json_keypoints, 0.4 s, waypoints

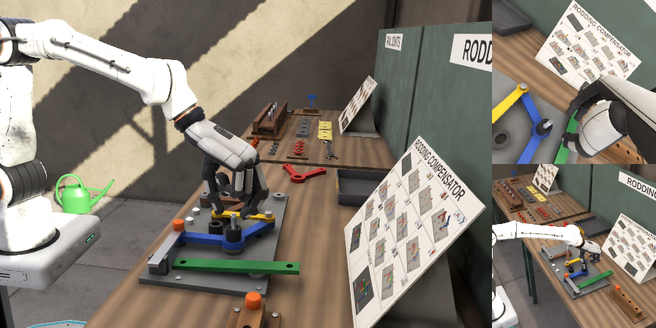R 659 -128 990, 1 -1 -100, 100 -4 1, 35, tips 21 38 176, 34 94 178, 9 95 178, -14 57 94, -30 56 84. Base. Camera 796 -900 1341, -13 94 -31, 99 15 2
{"arm": {"points": [658.5, -127.0, 1110.1, 632.1, -126.6, 989.9, 686.9, -128.9, 990.3], "thumb": [21.3, 38.3, 176.4], "index": [34.1, 93.9, 177.8], "middle": [8.8, 94.8, 177.5], "ring": [-14.0, 57.4, 94.0], "little": [-30.3, 56.0, 83.8]}, "base": [0.0, 0.0, 0.000]}

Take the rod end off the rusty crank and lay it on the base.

{"arm": {"points": [607.2, 14.7, 1110.8, 579.9, 15.8, 990.8, 634.7, 13.6, 990.8], "thumb": [20.8, 38.9, 176.4], "index": [34.1, 93.5, 177.9], "middle": [8.8, 94.9, 177.5], "ring": [-14.1, 57.2, 93.3], "little": [-30.3, 55.3, 84.8]}, "base": [0.1, -0.1, 0.000]}
